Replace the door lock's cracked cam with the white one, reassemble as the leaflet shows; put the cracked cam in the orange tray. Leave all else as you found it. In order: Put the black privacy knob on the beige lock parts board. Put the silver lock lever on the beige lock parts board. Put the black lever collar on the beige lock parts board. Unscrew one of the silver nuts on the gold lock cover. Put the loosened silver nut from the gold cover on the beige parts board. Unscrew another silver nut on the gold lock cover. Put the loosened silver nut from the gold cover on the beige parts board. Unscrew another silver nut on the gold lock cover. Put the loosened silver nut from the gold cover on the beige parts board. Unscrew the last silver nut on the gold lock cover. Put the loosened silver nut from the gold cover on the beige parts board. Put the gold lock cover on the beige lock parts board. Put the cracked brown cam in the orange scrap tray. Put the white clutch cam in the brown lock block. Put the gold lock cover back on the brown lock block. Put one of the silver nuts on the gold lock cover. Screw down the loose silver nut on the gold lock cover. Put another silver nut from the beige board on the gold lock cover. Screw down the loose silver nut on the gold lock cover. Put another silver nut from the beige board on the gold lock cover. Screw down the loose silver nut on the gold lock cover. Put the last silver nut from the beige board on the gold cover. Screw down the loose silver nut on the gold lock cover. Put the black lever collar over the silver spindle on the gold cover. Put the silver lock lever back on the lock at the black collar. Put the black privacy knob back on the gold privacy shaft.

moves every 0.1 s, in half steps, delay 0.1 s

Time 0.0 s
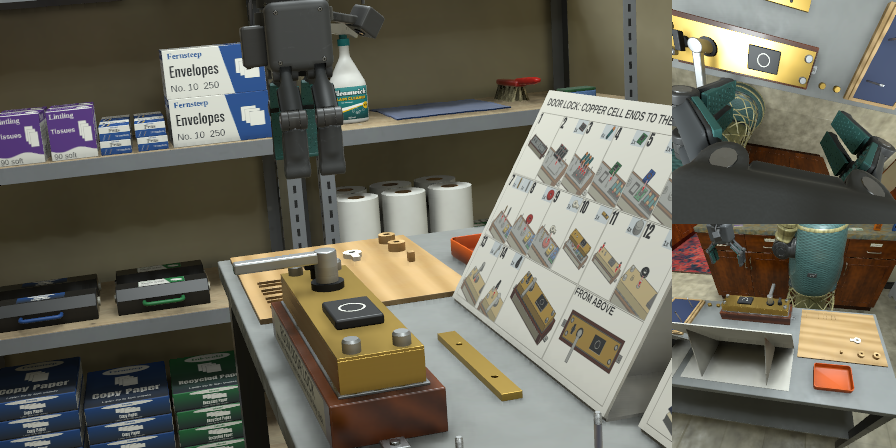C512 R491530468500600500515500401112e383438510

hold
R500496500
R500488500e500488500
R500478500e500476500
R498468502e500464500
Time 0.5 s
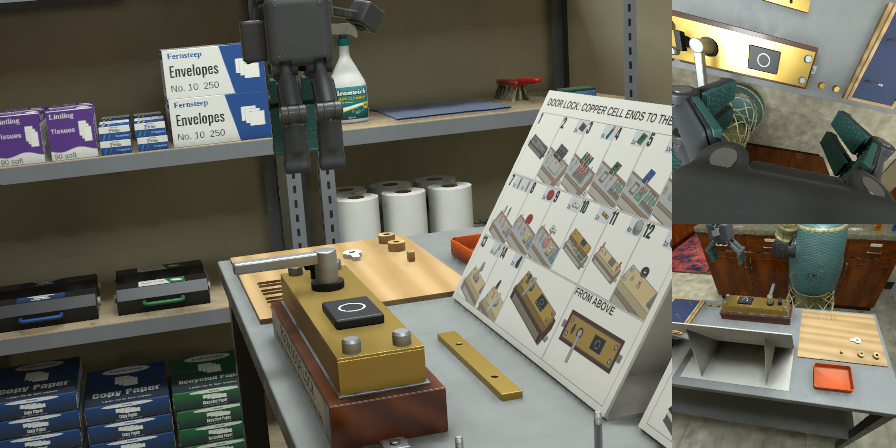C512 R491526468500600500515500401112e383436510

R498460502e500460500
R500448500e498458500
R500446500e498458500
R500454500e498458500
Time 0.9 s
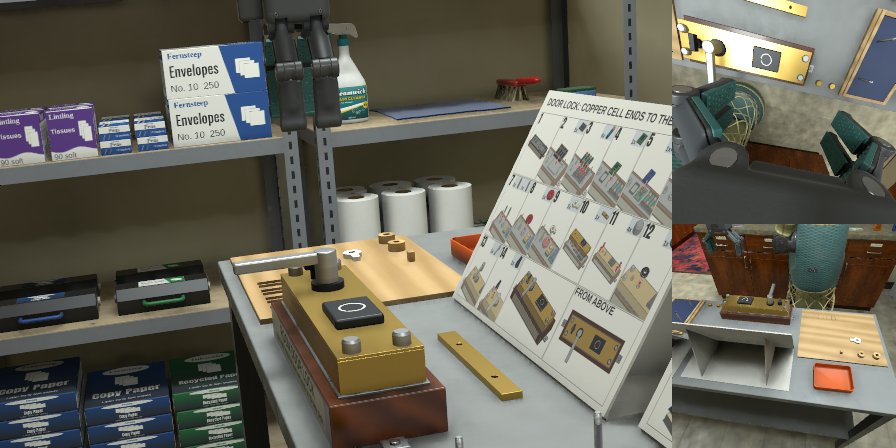C512 R491517468500600500515500401112e383427510

R500460500e500458500
R500458500e500458500
R498456502e500458500
R498456502e498458500
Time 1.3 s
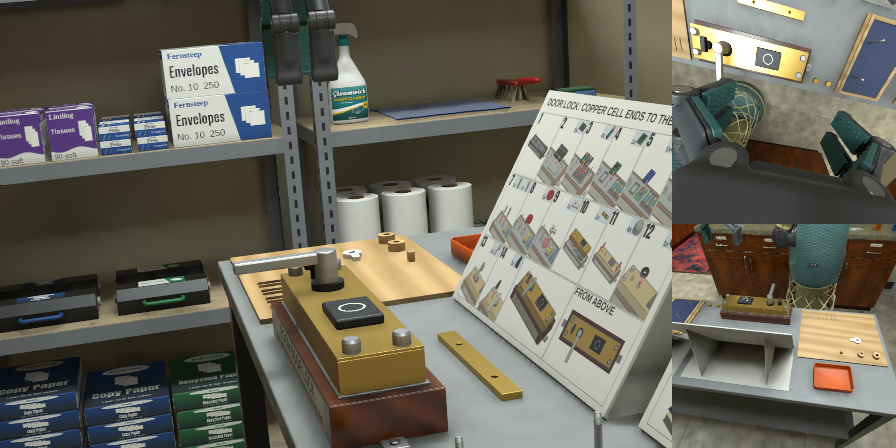C512 R491508468500600500515500401112e383418510

R500460500e500458500
R500460500e502458500
R500458500e500458500
R500458500e500458500
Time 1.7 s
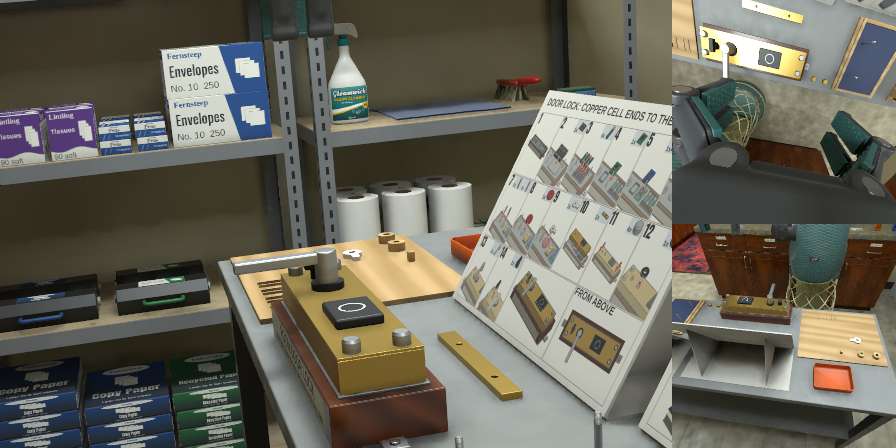C512 R491497468500600500515500401112e383408510

R500458500e500458500
R500460502e500458500
R500460502e500458500
R498458500e500458500
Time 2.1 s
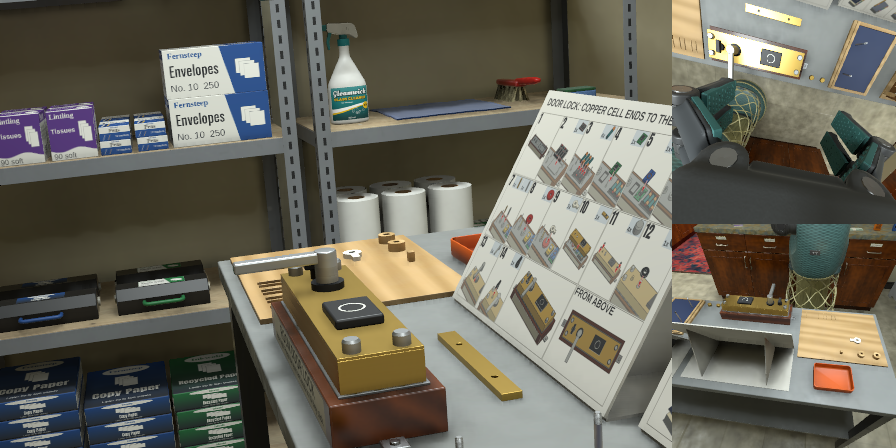C512 R491490468500600500515500401112e383399510

R498456500e500458500
R500458500e500458500
R500466500e502458500
R500476500e504464501
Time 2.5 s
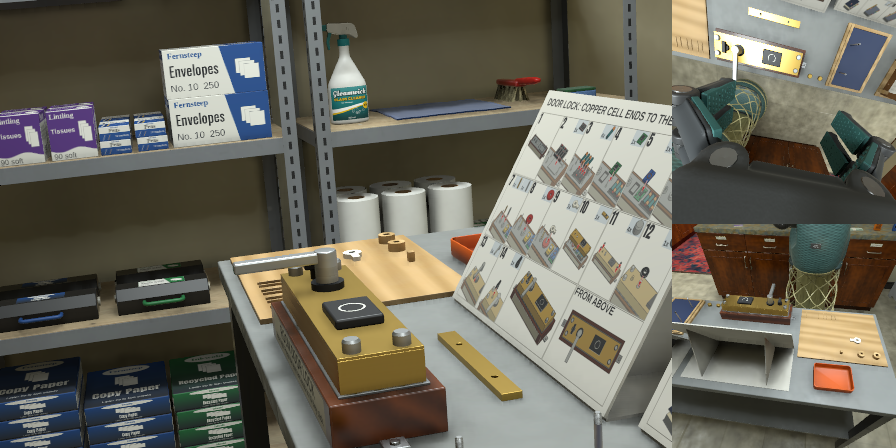C512 R491481468500600500515500401112e383390510

R500486502e502480502
hold
hold
R500498500
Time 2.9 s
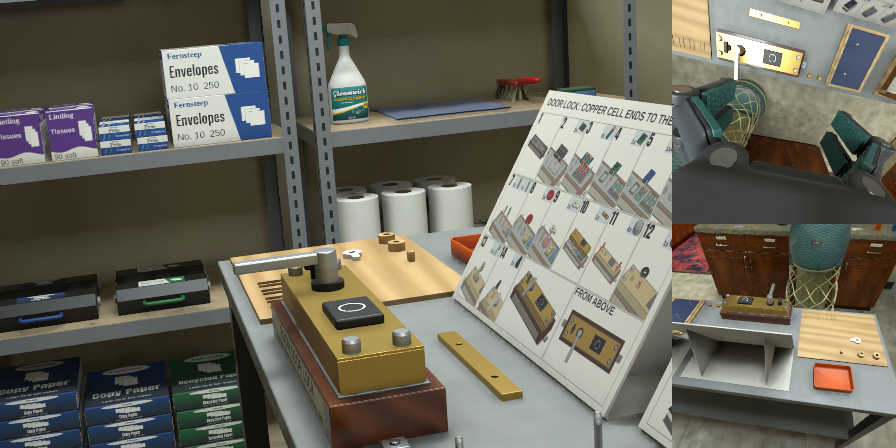C512 R491479468500600500515500401112e384388510

hold
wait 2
R498504502500500502500
R499512504501498504500
R499520508501498506500e511500490
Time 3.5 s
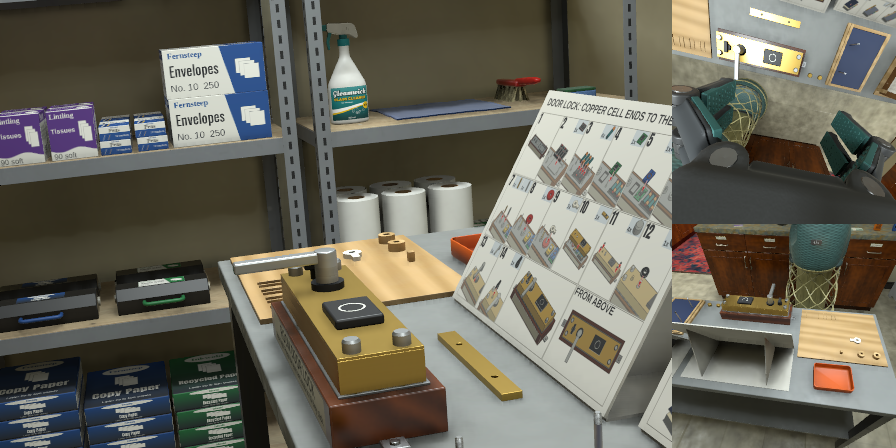C512 R490481468499600500515500401112e384388510

R498528512501498508500e515498483
R496534515500496512500e521500480
R495542519500494514500e527502477
R494550523503494516500e532502474
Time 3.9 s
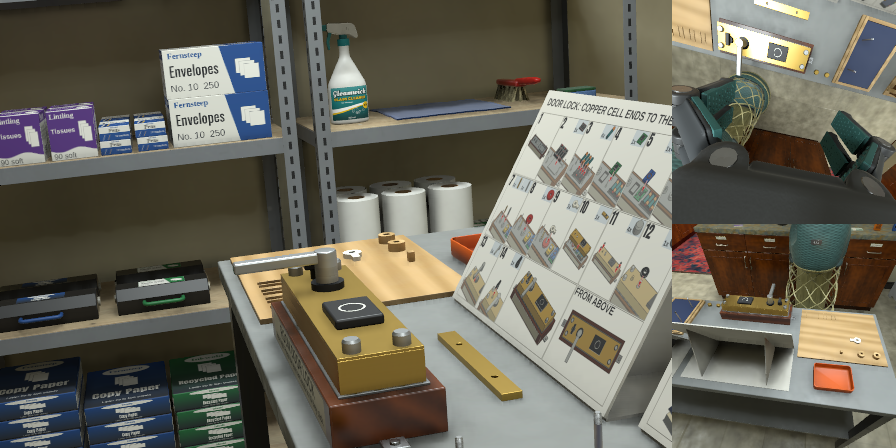C512 R490488471491600500518502402112e389388506

R490556526503494518500e538502469
R486560529501492520500e541504467
R485562531502490522500e544508462
R482566535502490522500e550510457
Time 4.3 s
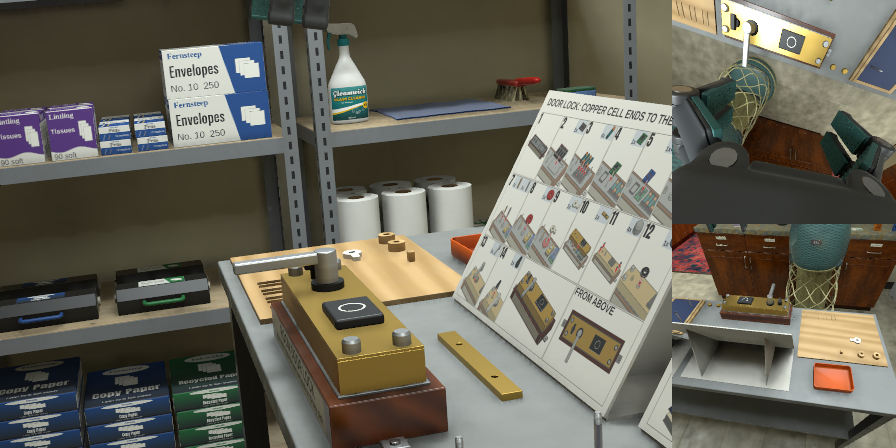C512 R487501477476597500524506403112e398389499

R478568536502488524500e551512453
R474568537502486524500e555516450
R472566539502486524500e558518448
R468564542502486524500e560520445
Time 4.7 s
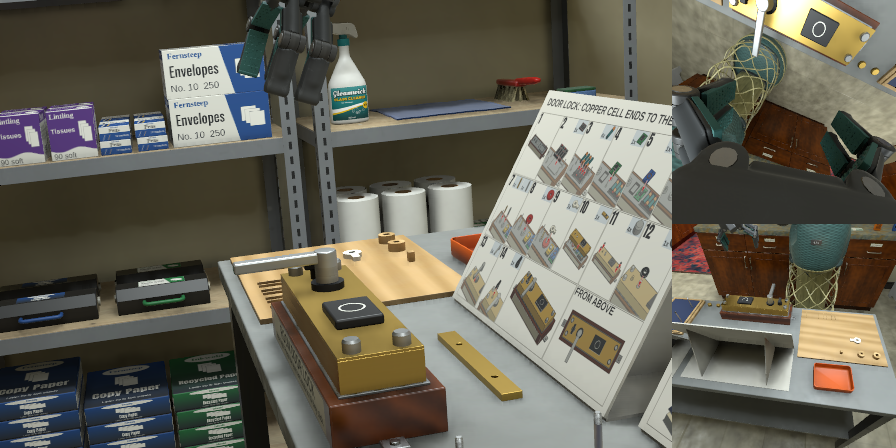C512 R481518487457590497532513406112e409392489

R464562542502484524500e563526441
R462558541502482524500e563530437
R462554541502480522500e564536433
R462550539503480520500e564540431
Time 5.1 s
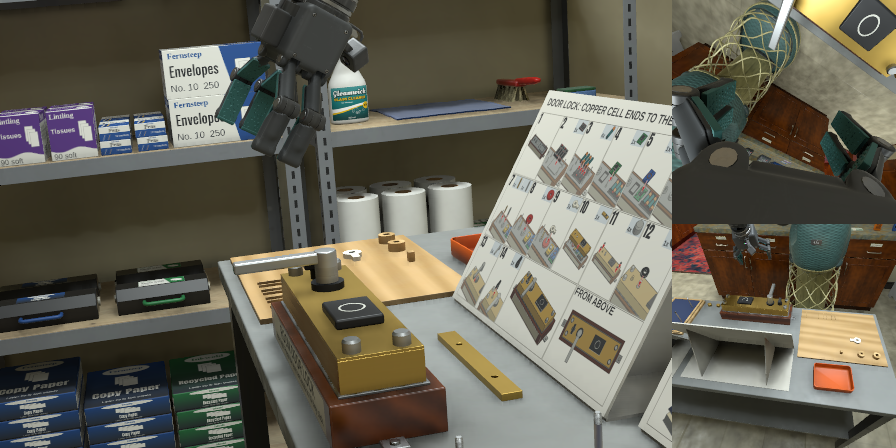C512 R474531496443582491543520412112e423399476

R462544539503480518500e563542429
R461538537505480515500e563548427
R463534534504480513500e559552427
R467530534506480511500e557558426
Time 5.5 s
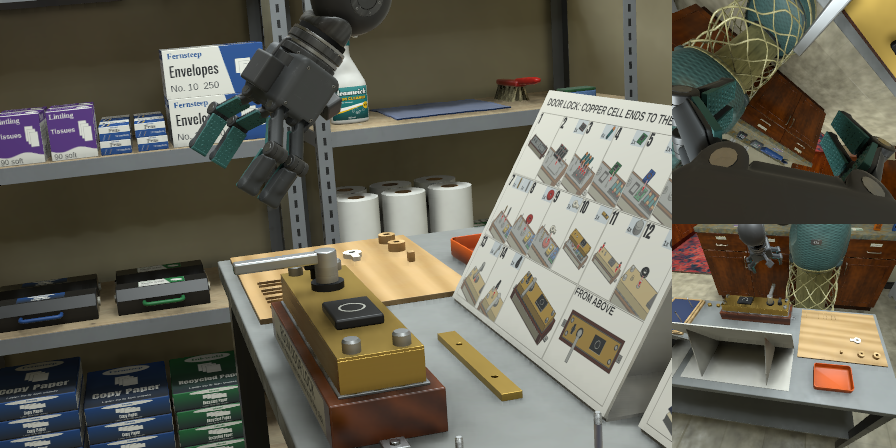C512 R467538503437576484552526419112e436409461

R471522531508480509500e554562422
R476516528507482505500e548564421
R480512524506482501500e544566422
R484510523508484499500e540570422
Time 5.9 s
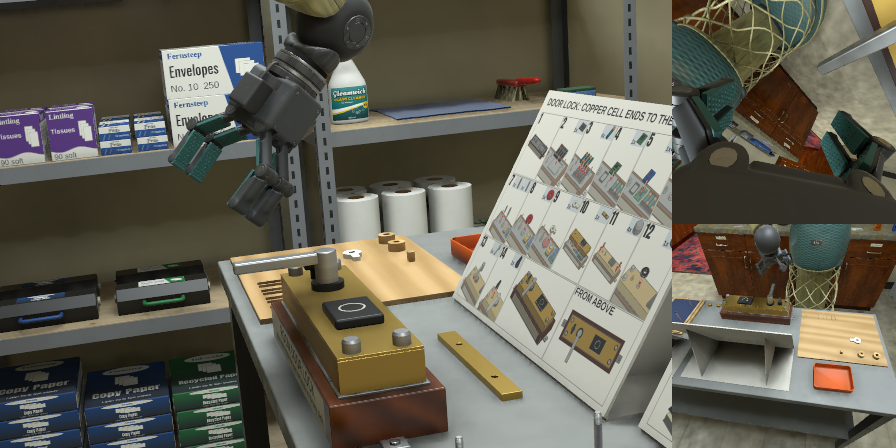C512 R461542509437575477563531429112e446422445

R489506520510486496500e536572421
R495502519509490492500e534578421
R501500520506492487500e532582426
R508500521503496483500e530582436
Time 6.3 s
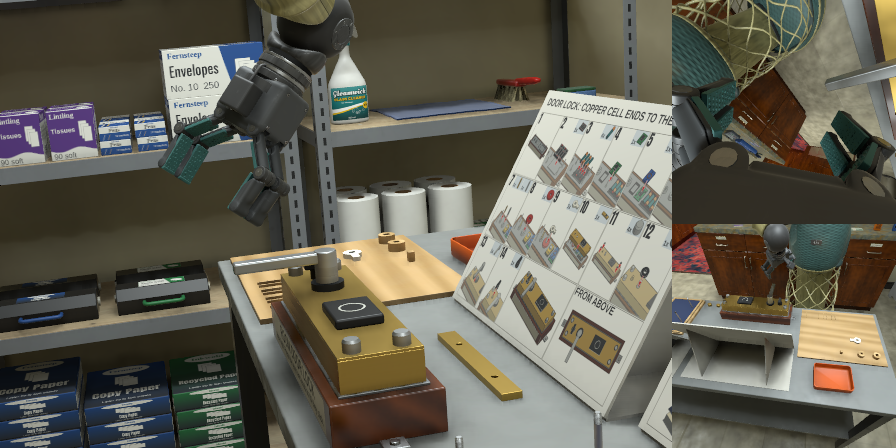C512 R461543514446581476572529437112e454438430

R514500522503502479500e526578447
R520498523500508478500e523572458
R522496523498512478500e523568468
R526496524498514478500e522564474
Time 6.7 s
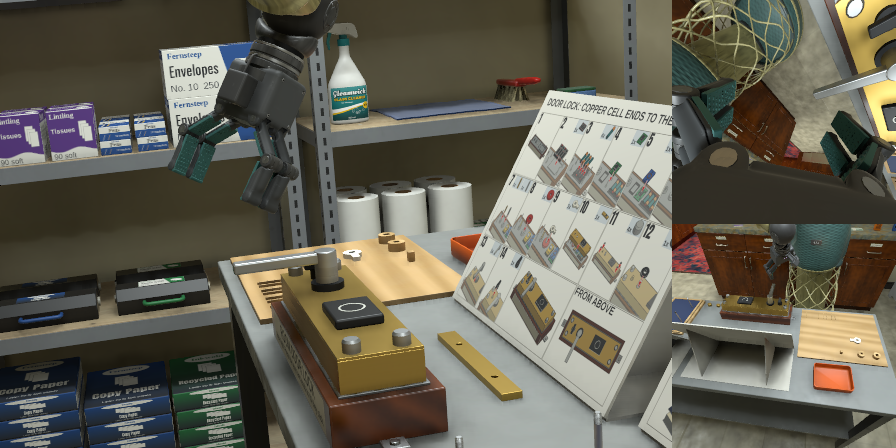C512 R465542519459589479572517432112e459454421

R526496524500516478500e521564478
R528494522500518478500e519562479
R530492519502520477500e515558479
R529490515502522477500e511554482
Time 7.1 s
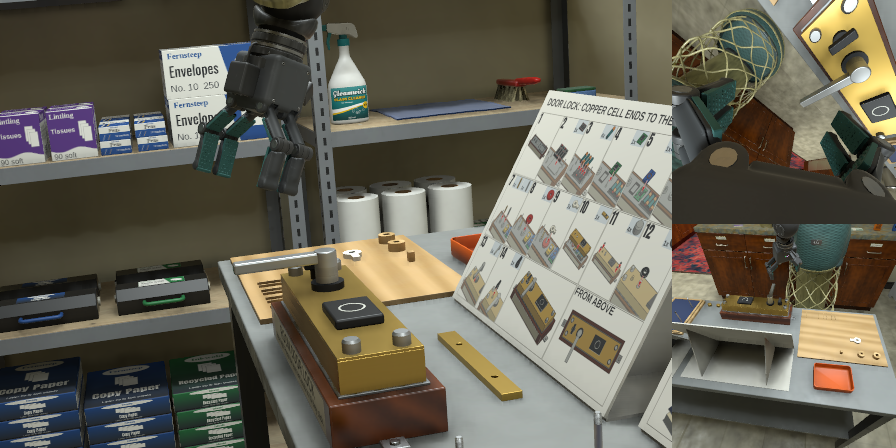C512 R471541523471594483565507424112e463467416

R531488513503524479500e509552482
R530488511505524481500e507550483
R530488507505522481500e505548483
R527488506505522483500e504544485
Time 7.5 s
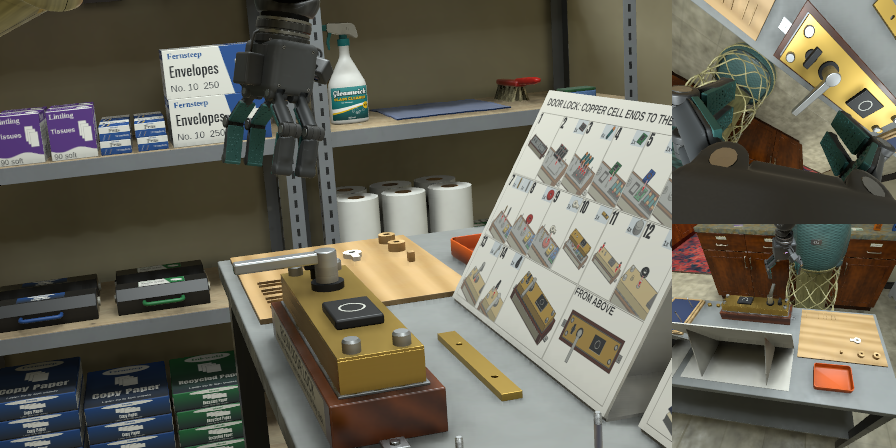C512 R478538525483598490551500414112e465478413

R527486504506522485500e502538486
R527486502504520485500e502534488
R524488500504520487500e500530486
R520490499504518489500e500530490
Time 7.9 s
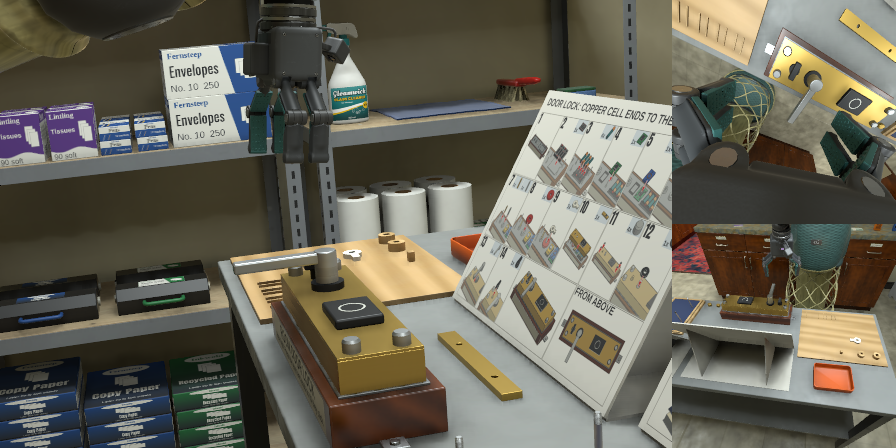C512 R484535525492600495536499407112e465485410

R520488497505516491500e498524488
R518490497505514491500e499522492
R514492500503512493500e499516492
R510494498501508496500e499512494
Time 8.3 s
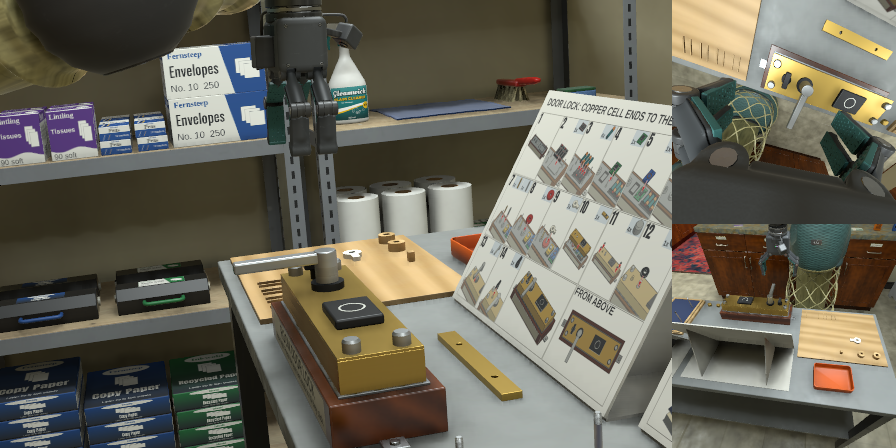C512 R487533524498600499525500403112e465490408

R508494499501506496500e499510496
Re499506496
R500500500500502498500
R500500502
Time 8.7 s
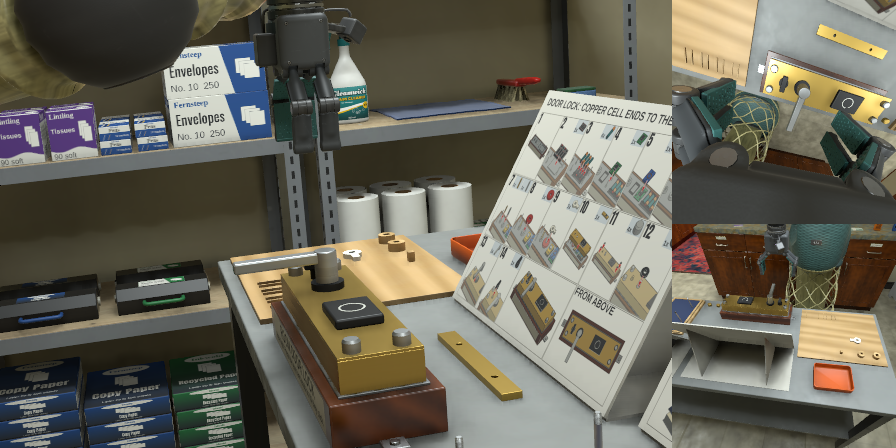C512 R489532524500600500522500403112e465491407

R500498502
hold
R500500500500500500460
R500494502500500500460
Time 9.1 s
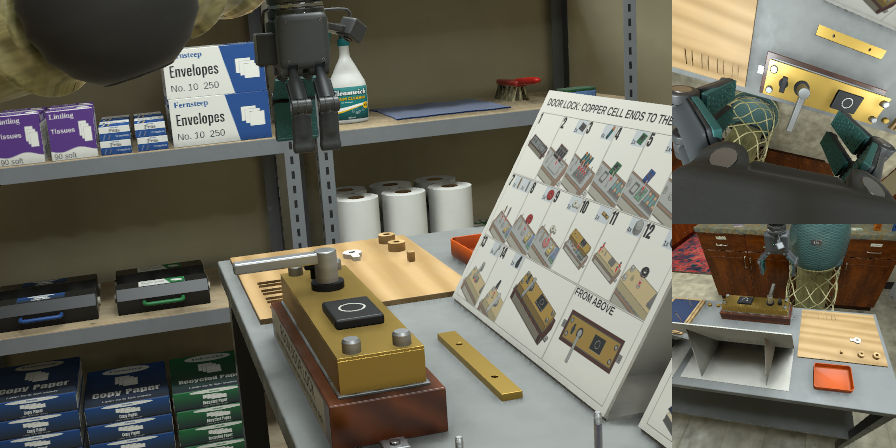C512 R489532524500600500522500403109e465491407

R503484504502500498460
R503498504502500498460
R500532502500500500460e504522499
R500562500500500500468e504534497
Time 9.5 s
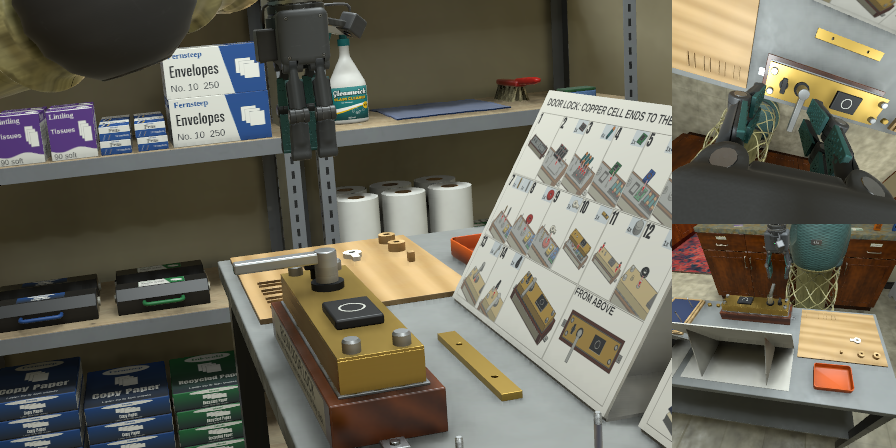C512 R489535524501600500522500403028e465492407

R500576500e501534496
R498578500e501536496
R498578502e504540499
R500572502e502534498
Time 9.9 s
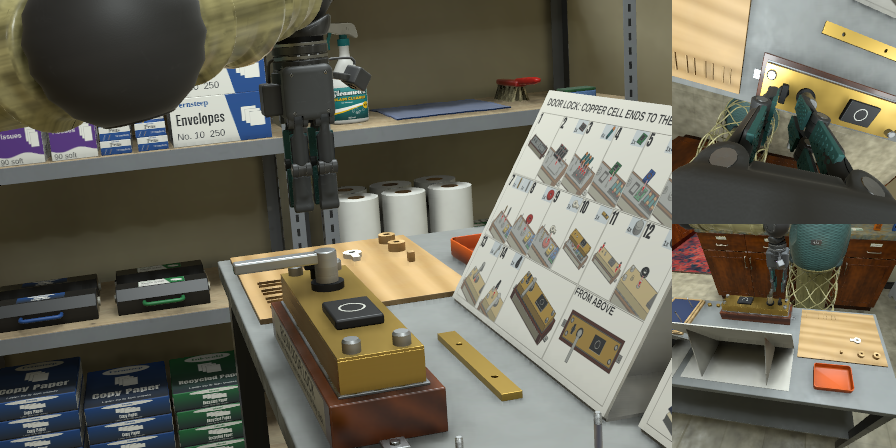C512 R489550525501600500522500403025e465500407

R500564500e499526496
R498546498e500524500
R498528500
R498518502
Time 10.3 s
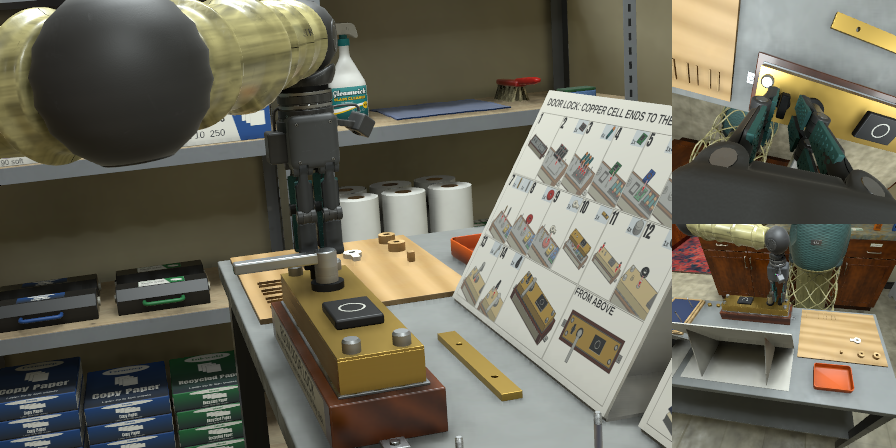C512 R489562524501600500522500403025e466505406

R500514502
R500510500
R500508500
R498506500
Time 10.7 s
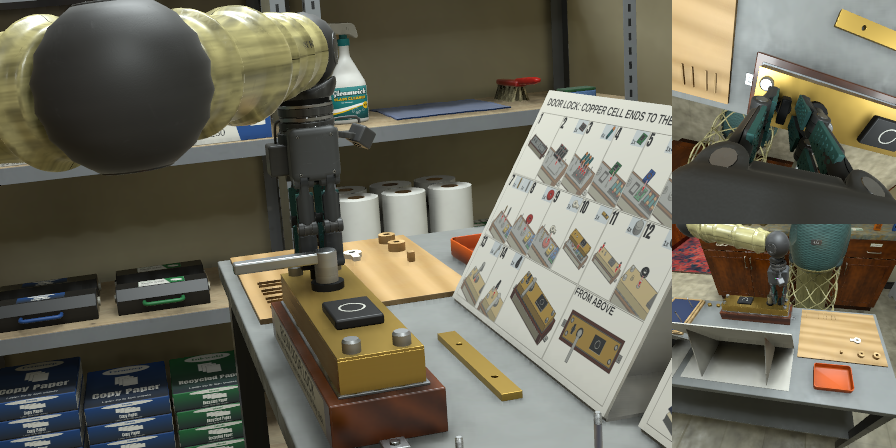C512 R489564524501600500522500403025e466506406

hold
hold
R500498500500500500476
hold
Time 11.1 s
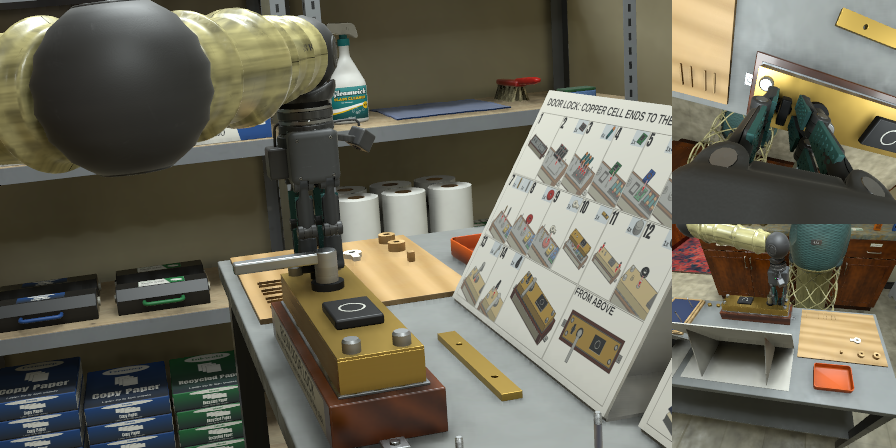C512 R489564524501600501522500403012e465506406

hold
hold
hold
hold
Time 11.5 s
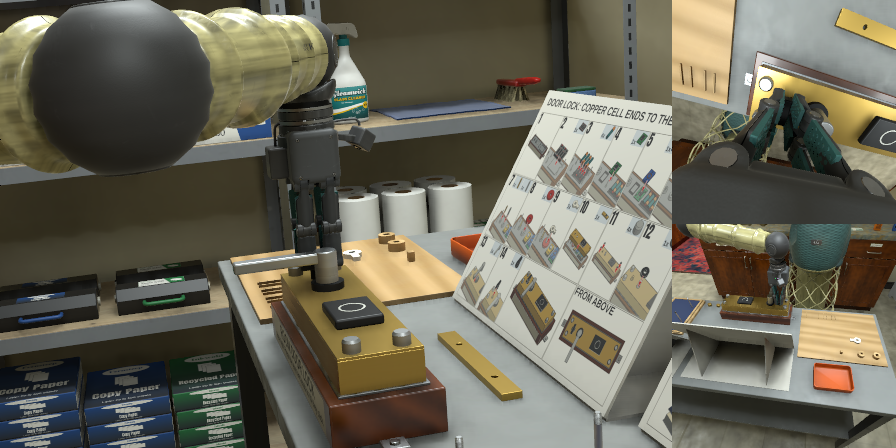C512 R489564524501600501522500403012e465506406

hold
hold
R500494502
R500490502
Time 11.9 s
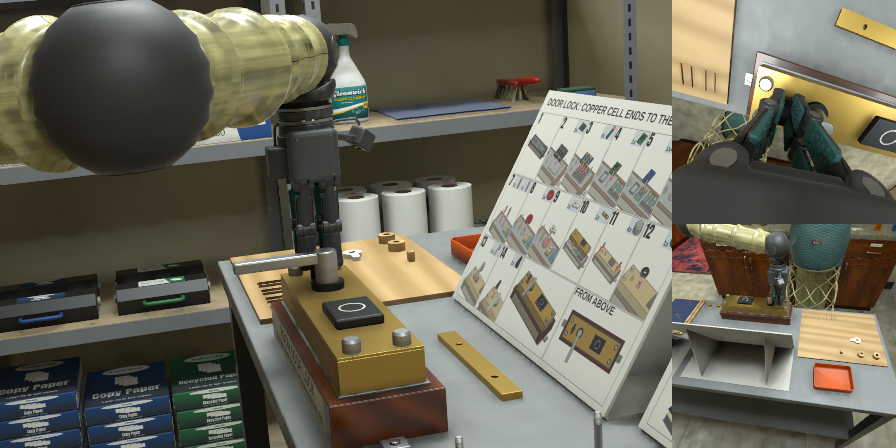C512 R489564524501600501522500403012e466506406

R500484502
R498482500
R500474500e501494504
R503468504e503494508
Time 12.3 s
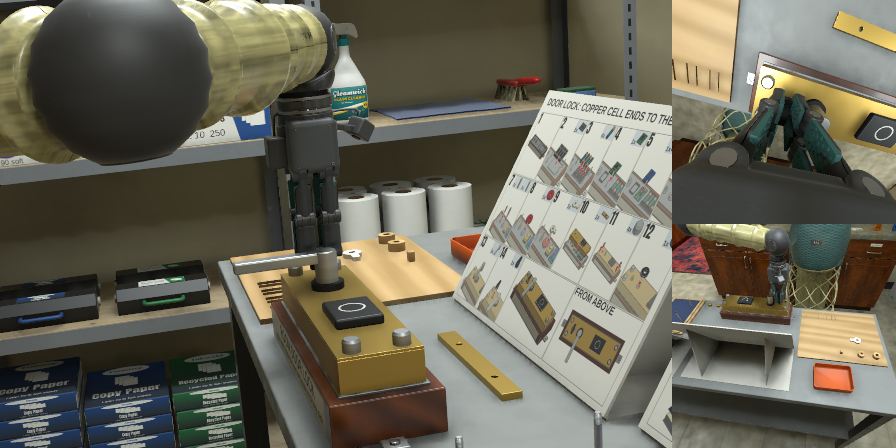C512 R489559524501600500522500403012e465504406

R513468518
R528474536
R546492559
R557512576e544506580
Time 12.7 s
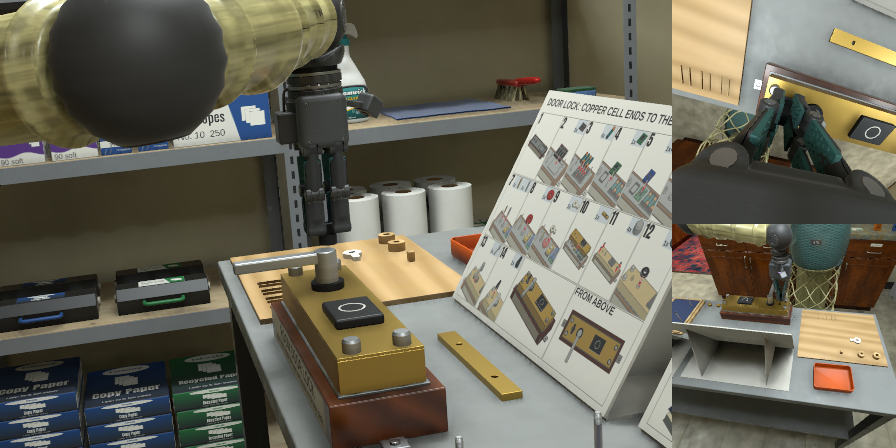C512 R495555532501600500522500403012e470501414

R562530583e543518586
R564542583e541522587
R564550581e534526586
R562554579e532524584
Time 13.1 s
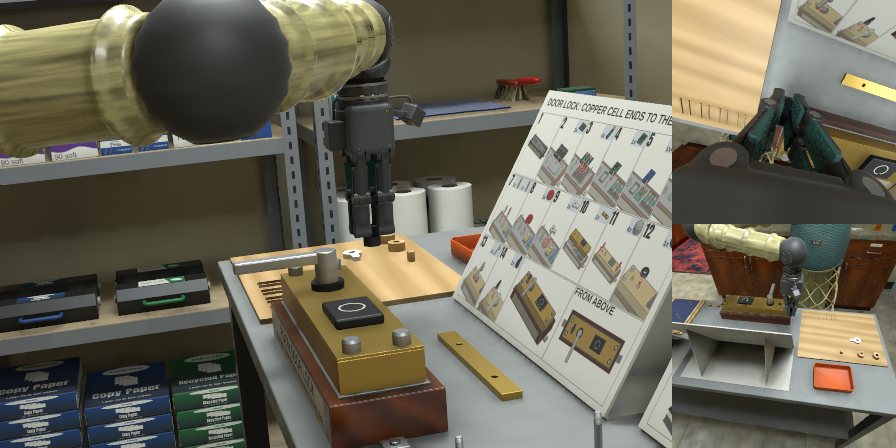C512 R511565551500600500522500403012e479505433

R557566576e525534579
R554562568e523530575
R539564552e516534558
R528548536e509522539
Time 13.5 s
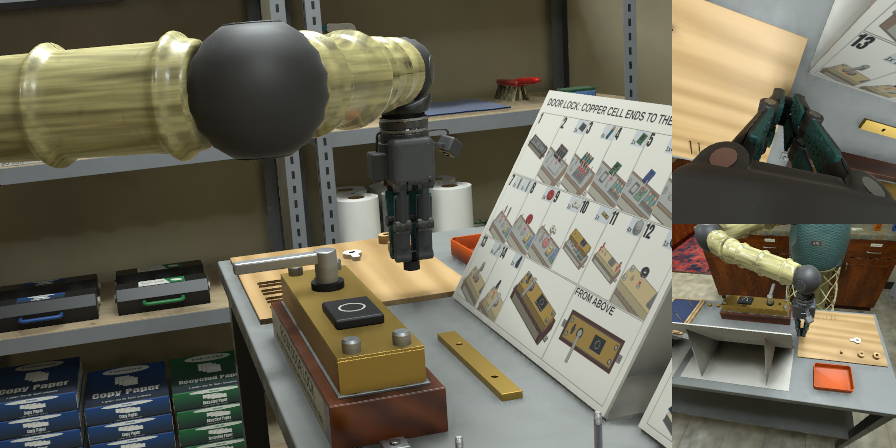C512 R521576563500600500522500403012e484512449

R513538520e503526520
R508524509e502514510
R502518502
R500510500
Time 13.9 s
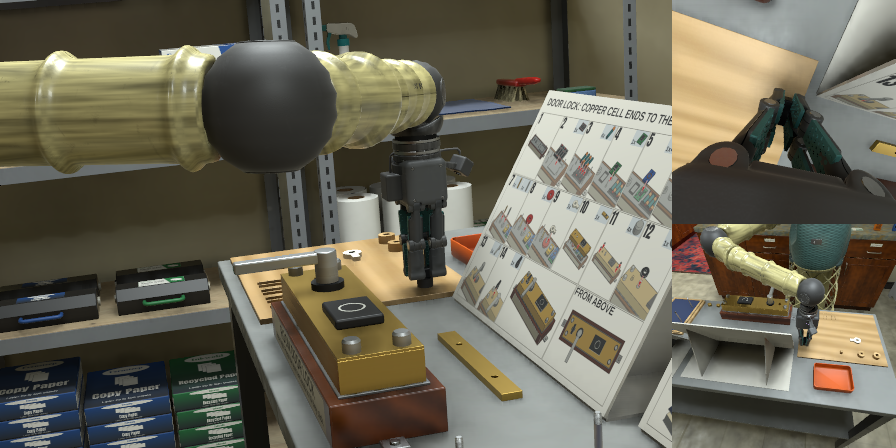C512 R523582566501600500522500403012e485516452

hold
hold
R500500502500500500514
R500500500500500500512
hold
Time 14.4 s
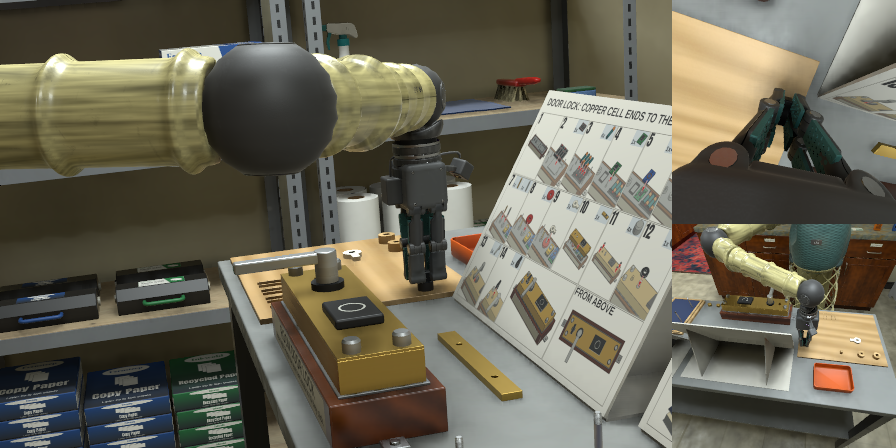C512 R523583566501600500522500403020e485515452

hold
R500494502
R500482502
R497460496e499484492
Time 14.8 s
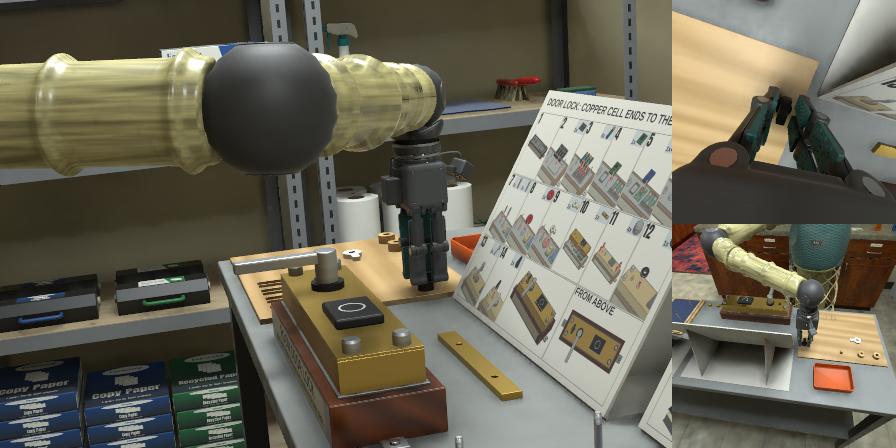C512 R523581566501600500522500403024e485514452

R492438487e497474484
R486422474500500500514
R477414461e489454455
R467416447e485464446
